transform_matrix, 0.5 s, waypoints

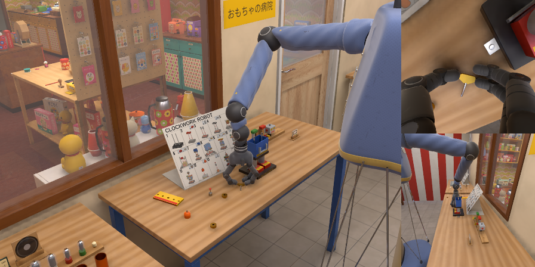R 610 -86 3, 1 0 -100, -84 -54 0, 27, tips 0 -28 159, 15 18 160, -15 25 160. Base. Camera 20 1373 1000, 43 -80 -42, -89 -46 -5
matrix: 0.543 -0.840 0.006 0.610 -0.840 -0.543 -0.003 -0.086 0.006 -0.003 -1.000 0.003; gripper: 0.027; thumb: 0.000 -0.028 0.159; index: 0.015 0.018 0.160; middle: -0.015 0.025 0.160
base: 0.000 0.000 0.000

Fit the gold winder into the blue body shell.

matrix: 0.543 -0.840 0.006 0.609 -0.840 -0.543 -0.003 -0.086 0.006 -0.003 -1.000 0.001; gripper: 0.023; index: 0.015 0.009 0.160; middle: -0.015 0.026 0.160
